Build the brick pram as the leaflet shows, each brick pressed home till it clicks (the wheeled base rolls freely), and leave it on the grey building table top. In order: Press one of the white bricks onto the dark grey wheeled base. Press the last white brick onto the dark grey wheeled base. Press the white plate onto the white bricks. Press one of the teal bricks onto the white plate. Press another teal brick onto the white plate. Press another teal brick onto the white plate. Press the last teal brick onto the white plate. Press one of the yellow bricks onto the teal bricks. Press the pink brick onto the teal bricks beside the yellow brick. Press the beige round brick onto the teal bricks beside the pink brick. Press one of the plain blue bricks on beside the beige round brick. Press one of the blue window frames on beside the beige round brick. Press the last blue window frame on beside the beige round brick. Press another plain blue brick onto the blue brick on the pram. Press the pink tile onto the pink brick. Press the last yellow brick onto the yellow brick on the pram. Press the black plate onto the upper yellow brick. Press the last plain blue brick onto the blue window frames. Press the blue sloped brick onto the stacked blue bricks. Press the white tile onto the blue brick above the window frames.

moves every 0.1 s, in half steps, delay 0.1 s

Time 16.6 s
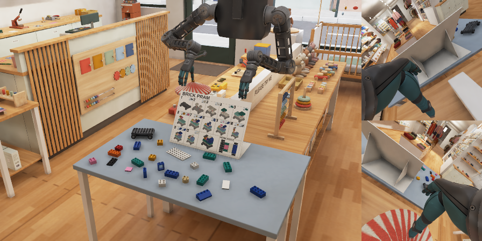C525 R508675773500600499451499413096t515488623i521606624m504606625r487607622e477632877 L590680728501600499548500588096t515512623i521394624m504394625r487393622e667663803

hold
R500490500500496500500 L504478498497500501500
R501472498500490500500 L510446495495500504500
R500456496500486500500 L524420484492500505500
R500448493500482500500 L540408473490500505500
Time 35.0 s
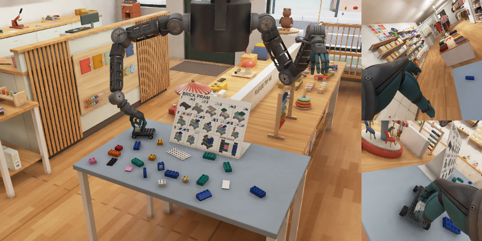C525 R433724712500600504600500491025t515526624i523567625m506567625r490542556e412603758 L655620639497594466507535594096t515512623i521394624m504394625r487393622e654654733

hold
hold
R500502500
hold
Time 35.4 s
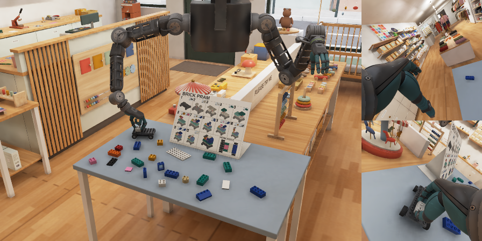C525 R433724712500600504600500491026t515526624i523567625m506567625r490542556e412603758 L655620639497594466507535594096t515512623i521394624m504394625r487393622e654654733

hold
R500486500
R502468497
R508446484
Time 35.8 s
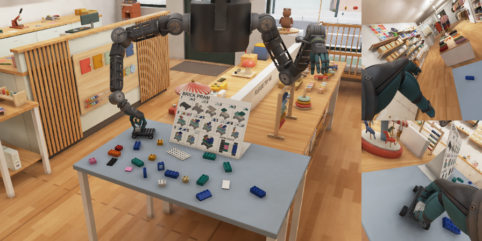C525 R433723712500600504600500491026t515526624i523567625m506567625r490542556e412602758 L655620639497594466507535594096t515512623i521394624m504394625r487393622e654654733

R519434469500502500500
R534434448500504500500
R549442432
R559454416501504498500
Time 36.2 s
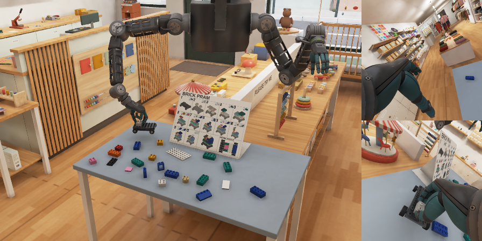C525 R437711706500600504599501490026t515526624i523567625m506567625r490542556e410592756 L655620639497594466507535594096t515512623i521394624m504394625r487393622e654654733

R563466410
R564478408500504500500
R566486409500504500500
R565492406498506499500
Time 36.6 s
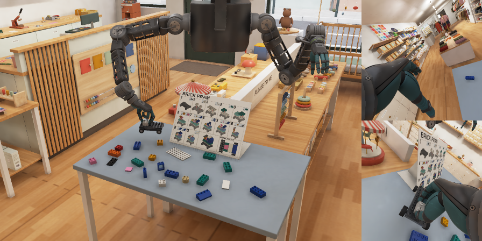C525 R449704688501600505599500487026t515526624i523567625m506567625r490542556e412601755 L655620639497594466507535594096t515512623i521394624m504394625r487393622e654654733

R565496406
R565498406499504502500
R565498406499504502500e540564435
R565502406500504500500e544556429
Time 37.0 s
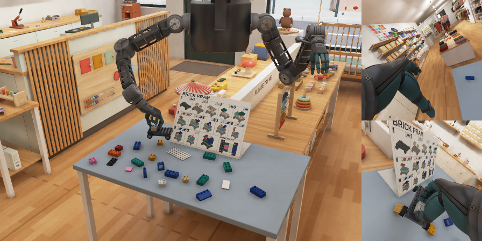C525 R463702669501600505599500484026t515526624i523567625m506567625r490542556e418619746 L655620639497594466507534594096t515512623i521394624m504394625r487393622e654654733

R564504408500504500500
R566508409500504500500
R564510408497504501500
R564518408497504501500
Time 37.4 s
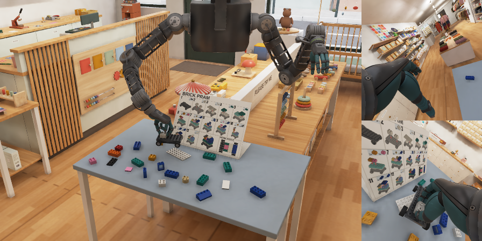C525 R476703650501600505598500481026t515526624i523567625m506567625r490542556e429630731 L655620639497594466507534594096t515512623i521394624m504394625r487393622e654654733

R562526411497504501500
R557538420500504500500
R548548431500504500500
R536554449
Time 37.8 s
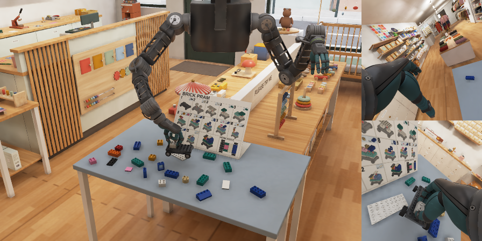C525 R489708631501600505598500479026t515526624i523567625m506567625r490542556e444636714 L655620639497594466507535594096t515512623i521394624m504394625r487393622e654654733

R522556469497502501500
R509550485
R503538495
R502520497500502500500
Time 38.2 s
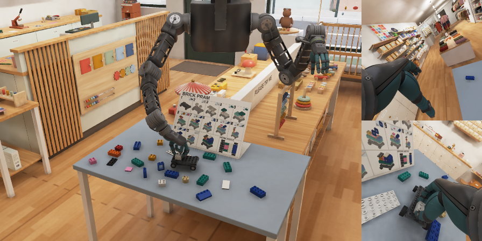C525 R495719624501600505597500477026t515526624i523567625m506567625r490542556e457639705 L655620639497594466507535594096t515512623i521394624m504394625r487393622e654654733

hold
R498500499
hold
hold
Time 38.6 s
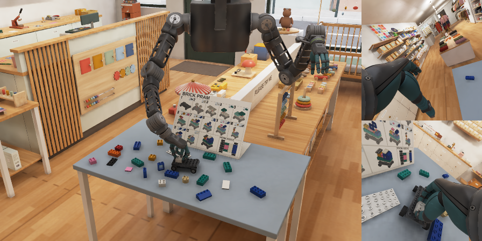C525 R495722623502600505597500477026t515526624i523567625m506567625r490542556e459639704 L655620639497594466507535594096t515512623i521394624m504394625r487393622e654654733

R500502500
R500506500
R500510500
R500512500
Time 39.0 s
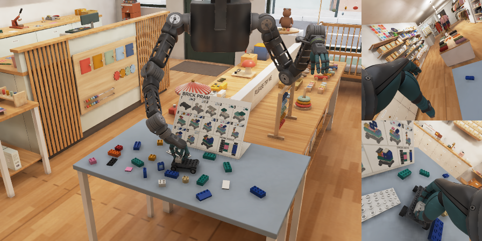C525 R495723623501600505597500476026t515526624i523567625m506567625r490542556e460639704 L655620639497594466507535594096t515512623i521394624m504394625r487393622e654654733

R500512500
R497498501
R497498501
hold
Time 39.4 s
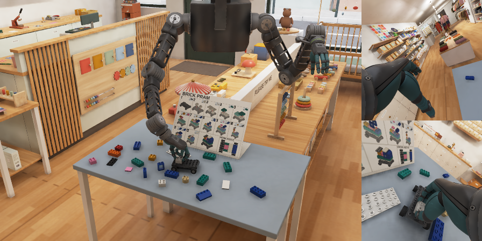C525 R495723623502600505597500477026t515526624i524567625m506567625r490542556e460639704 L655620639497594466507535594096t515512623i521394624m504394625r487393622e654654733

hold
hold
hold
hold
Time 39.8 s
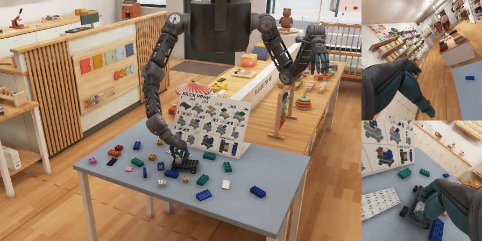C525 R495723623502600505597500477026t515526624i523567625m506567625r490542556e460640704 L655620639497594466507535594096t515512623i521394624m504394625r487393622e654654733

hold
hold
hold
R500502500t502521494i499489497m500489496r500501499
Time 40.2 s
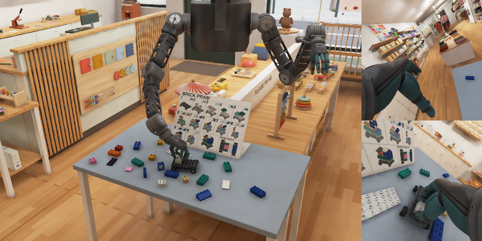C525 R495723623502600505597500477026t515526624i523567625m506567625r490542556e460639704 L655620639497594466507535594096t515512623i521394624m504394625r487393622e654654733

Rt501507499i500496499m500496499r500501500
Rt500499500i500501500m500501500r500499500
R500500500t500497500i500504500m500503500r500499501
R500496500t500496500i500505500m500505500
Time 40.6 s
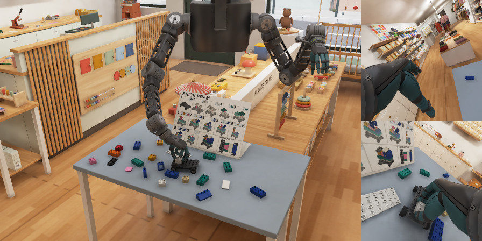C525 R495723623502600505597500477028t515524624i524567625m506567625r490543556e460639704 L655620639497594466507535594096t515512623i521394624m504394625r487393622e654654733

R500492500t500490500i500511500m500511500r500499504
R500486500t500492500i500508500m500508500r500499505
R500476500t500496500r500499505
R500450500r500499505
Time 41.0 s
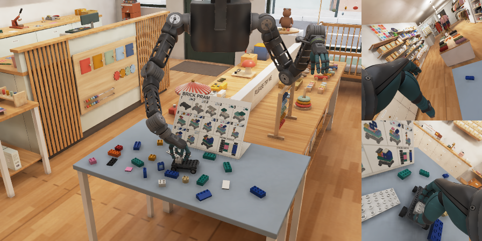C525 R495722623501600505597500477046t515516624i524577626m506577625r490541560e459639704 L655620639497594466507535594096t515512623i521394624m504394625r487393622e654654733

R500430500r500499504
R499448502r500500503
R500480500500500500500
Rr500500501
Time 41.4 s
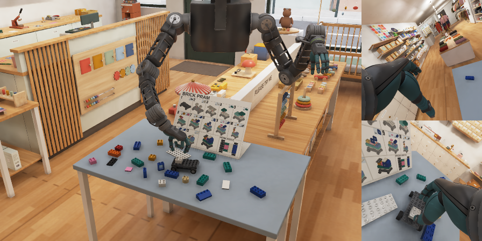C525 R495711623501600505597500476047t515516624i524578625m506578625r490540565e453638707 L655620639497594466507535594096t515512623i521394624m504394625r487393622e654654733

hold
hold
hold
B503499504
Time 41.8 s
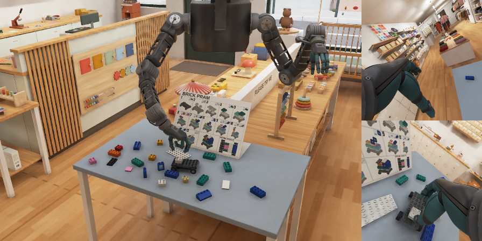C525 R495711623501600505597500476047t515516624i524578625m506578625r490540566e453638707 L655620639497594466507535594096t515512623i521394624m504394625r487393622e654654733

B512495515
B525488532
R499496494 B538482548
B547476561
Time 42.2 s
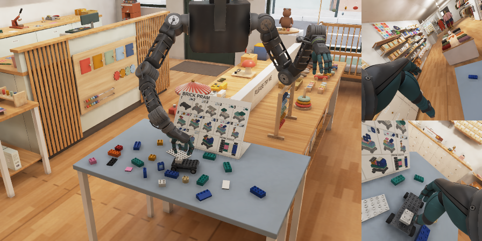C525 R500711614501600505598500482047t515516624i524578625m506578625r490540566e453638699 L659620639499594466501534594096t515512623i521394624m504394625r487393622e653654733

B552470569
B553467573
B551465571
B544466564
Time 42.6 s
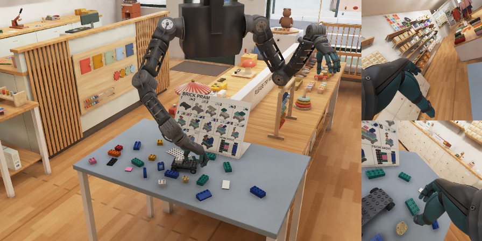C525 R514711588500600505600500500047t515516624i524578625m506578625r490540566e454638660 L666621640505594466485535593096t515512623i521394624m504394625r487393622e643654731

B535470554
B524477540
B512487523
hold
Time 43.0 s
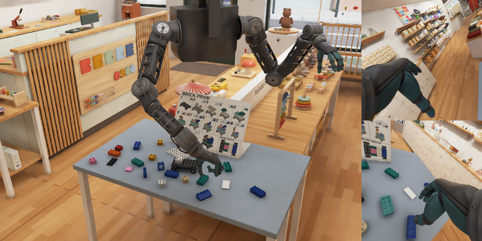C525 R529710567499600505599500517047t515516624i524578625m506578625r490540566e457637630 L670620644511594467470535589096t515512623i521394624m504394625r487393622e633654730

hold
hold
hold
hold
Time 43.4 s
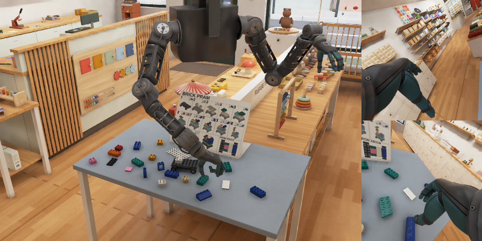C525 R529711568499600505599500517047t515516624i524578625m506578625r490540566e457638628 L670620645511594467470535589096t515512623i521394624m504394625r487393622e632654731

hold
R481492507t500501500i500499500
R457486516500502500500
R427490523500504500500
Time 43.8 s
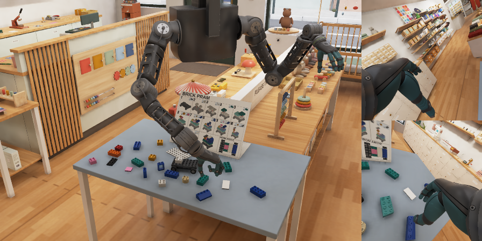C525 R527709568499600505599500517047t515516624i524578626m506578625r490540566e456637628 L670620645511594467470535589096t515512623i521394624m504394625r487393622e632654731

R411498530500504500500
R399502534498504499500
R392504537498504499500
R391510539500504500500
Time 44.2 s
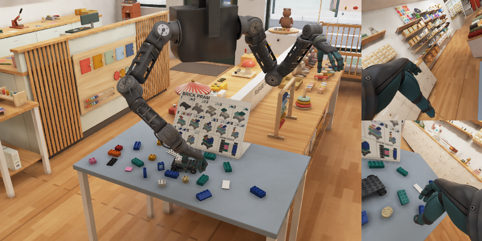C525 R508709574500600504599500514046t515516624i524577626m506578625r490540566e439636635 L670620645511594467470535589096t515512623i521394624m504394625r487393622e632654731

R395518536500504500500
R402526533500504500500
R408534530500504500500
R426542525500504500500
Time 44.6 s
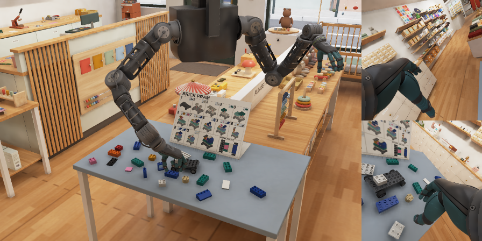C525 R487713582500600503599500511046t515516624i524577626m506578625r490540566e423632645 L670620645511594467470535589096t515512623i521394624m504394625r487393622e632654731

R446548518500504500500e485498517
R470546510
R483538504
R496522502
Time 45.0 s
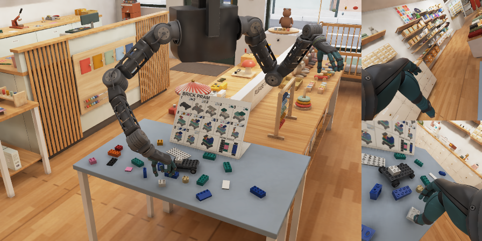C525 R477722585500600503600500508046t515516624i524577626m506578625r490540566e420632649 L670620645511594467469535589096t515512623i521394624m504394625r487393622e632654731

hold
R500502500
hold
R500504500
R498518496498502499500
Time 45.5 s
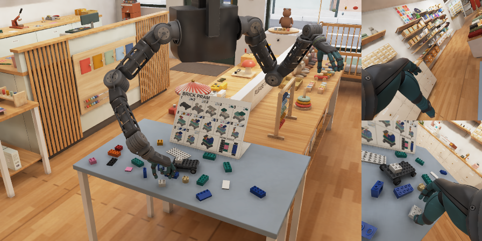C525 R476724585500600503600500508046t515516624i524577626m506578625r490540566e421633649 L670620645511594467470535589096t515512623i521394624m504394625r487393622e632654731

R493532493
R493536496
R499526497
R501514498
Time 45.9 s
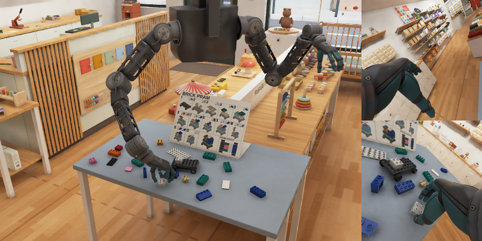C525 R475730584500600502600499508046t515516624i524577626m506578625r490540566e424636649 L670620645511594467469535589096t515512623i521394624m504394625r487393622e632654731

hold
hold
hold
Rt500505500i500495500m500495500
hold
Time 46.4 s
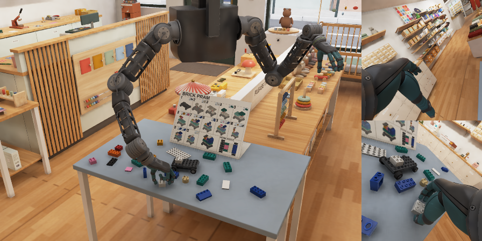C525 R476732584500600502600499508046t515516624i524577626m506578625r490540566e425637649 L670620645511594467470535589096t515512623i521394624m504394625r487393622e632654731

Rt500505500i500495500
Rt500504500i500494500m500496500
Rt500504500i500494500m500496500
Rt500504500i500494500m500496500
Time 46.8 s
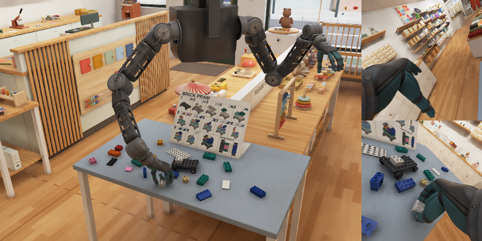C525 R476732584500600502600500508035t515522624i524571626m506572625r490540566e425637649 L670620645511594467470535589096t515512623i521394624m504394625r487393622e632654731

Rt500504500i500494500m500496500
Rt500499500i500499500m500496501
Rm500496500
Rt500508498i499495498m500498499
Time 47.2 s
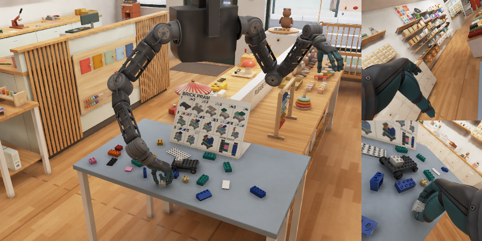C525 R476731584500600502600499508029t515523625i524567626m506568625r490540566e425637649 L670620645511594467470535589096t515512623i521394624m504394625r487393622e632654731

Rt502521495i498489497m500495497r500500498
Rt503530491i498485496m500491496r500500497
R500490500499502502500t503530490i498484495m499488495
R502474501501504503500i498483495r500500497
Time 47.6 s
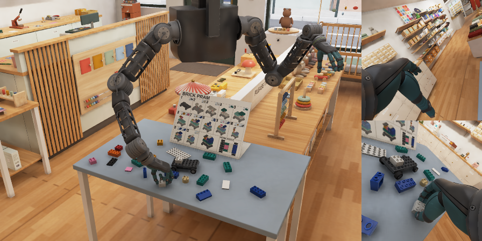C525 R476732584500600502600500508026t515525624i524566626m506567625r490540564e425637649 L670620645511594467470535589096t515512623i521394624m504394625r487393622e632654731

R511458512502506504500r500500497
R531448526507510504500
R550450545508514505500r500500497
R566460560509518508500
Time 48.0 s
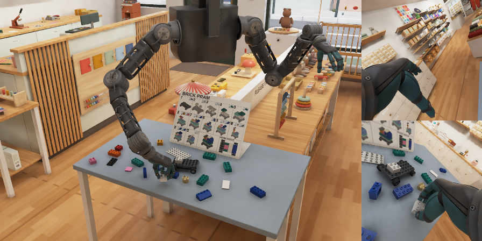C525 R478724587498600504600502503026t514526624i524566626m506567625r490540561e420632650 L670620645511594467470535589096t515512623i521394624m504394625r487393622e632654731

R576474571509518508500t504528490r500501497
R581482571510518506500
R579490570510518506500
R574496567510518506500r500501499
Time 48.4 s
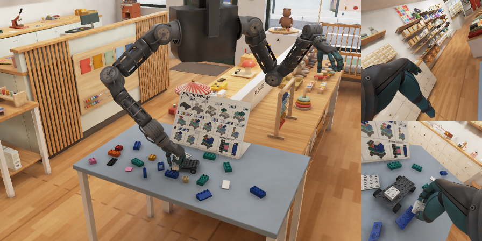C525 R493717600493599511599508491025t514526624i524566626m506567625r490541557e416629652 L670620645511594467469535589096t515512623i521394624m504394625r487393622e632654731

R566500560510516504500
R558500550508512503500
R542506538505510503500r500501499
R527516524503508502500
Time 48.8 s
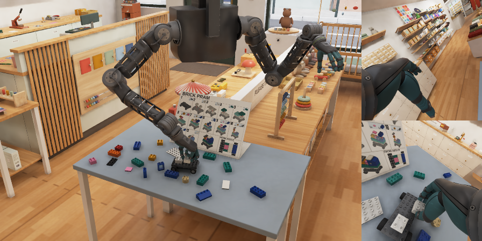C525 R507717613491598518597512481025t514526624i524566626m506567625r490542557e418633654 L670620645511594467469535589096t515512623i521394624m504394625r487393622e632654731

R513518513
R506510506
hold
hold
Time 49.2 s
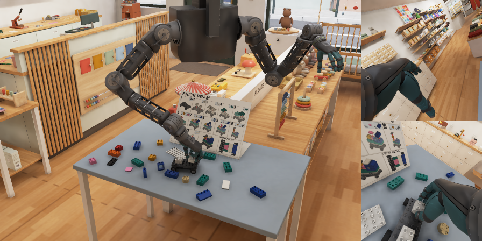C525 R511720616491598520597513477025t514526624i524566626m506567625r490543556e421636655 L670620645511594467470535589096t515512623i521394624m504394625r487393622e632654731

R500502500502500501500
R501506498503504499500
R501510498504506498500
R499512497504508498500
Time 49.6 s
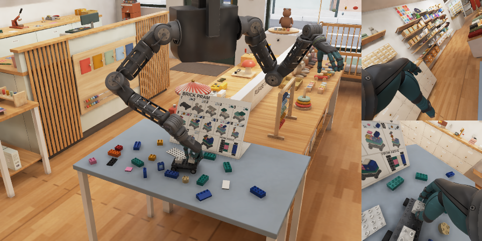C525 R511720616492597521596513476025t514526624i524566626m506567625r490543556e421637655 L670620645511594467470535589096t515512623i521394624m504394625r487393622e632654731

R501510498
R501506498
R497504501
hold
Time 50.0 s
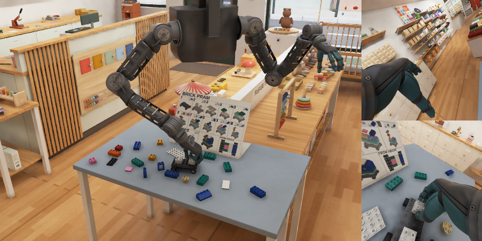C525 R511722616493597523596513474025t514526624i524566626m506567625r490543556e422638655 L670620645511594467470535589096t515512623i521394624m504394625r487393622e632654731

R496500502
R498500503
R497500505
R497502505
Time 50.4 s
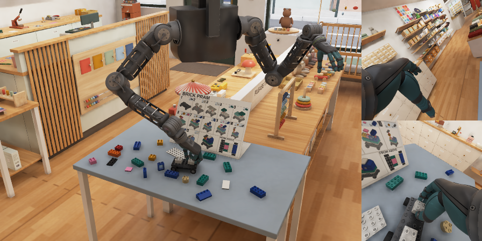C525 R511722617493597523596513474026t514526624i524566626m506567625r490543556e421637655 L670620645511594467470535589096t515512623i521394624m504394625r487393622e632654731

R499502506492500495500
R497504508481500488500
R495504511475500487500
R494506510475500487500
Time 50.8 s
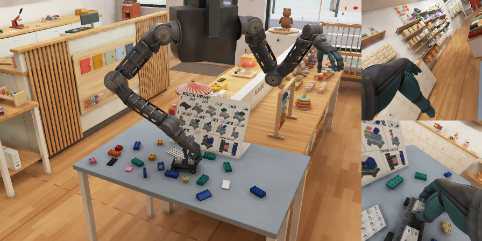C525 R510723617498599514596506473025t514526624i524566626m506567625r490543556e419636658 L670620645511594467470535589096t515512623i521394624m504394625r487393622e632654731

R497508508485500491500
R497512505
R497516505
R496518507t505528491i497482494
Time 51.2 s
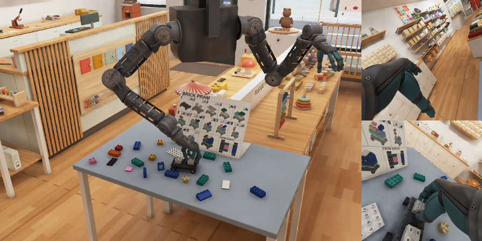C525 R510724618503600505596498473025t514526624i524566626m506567625r490543556e416634661 L670620645511594467469535589096t515512623i521394624m504394625r487393622e632654731

R496518507
R495522508
R501500503500500500500t503529490i498484495
hold
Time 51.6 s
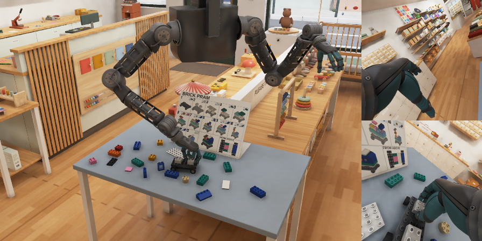C525 R510724618504600505596498472025t514526624i524565626m506567624r490543556e416634661 L670620645511594467469535589096t515512623i521394624m504394625r487393622e632654731

R502502501
hold
hold
hold
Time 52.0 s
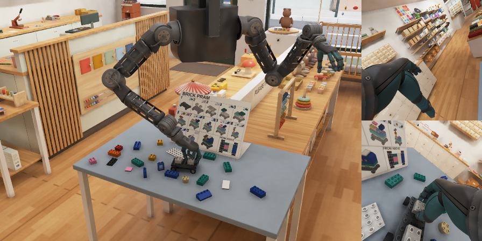C525 R510724618504600505596498472025t514526624i524566626m506567625r490543556e416634661 L670620645511594467470535589096t515512623i521394624m504394625r487393622e632654731

R500504500501500503500t502518495i499490497m500492497
Rt500503500i500498500m500499500
Rt500498500i500502500m500502500
R499502502t500497500i500504500m500504500
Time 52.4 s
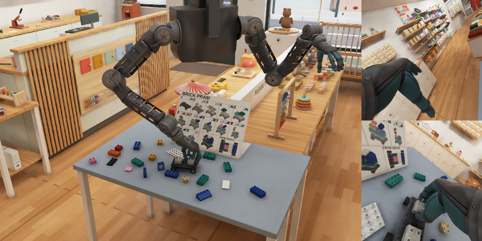C525 R510724618503600505596499472028t514524625i524566626m506567625r490543556e416635661 L670620645511594467470535589096t515512623i521394624m504394625r487393622e632654731

R499498502t500493499i500510499m500508500r500499502
R500492500t501491499i500512499m500511500r500499505
R499484497t501494500i500508500m500506501r500499505
R501478498r500499506
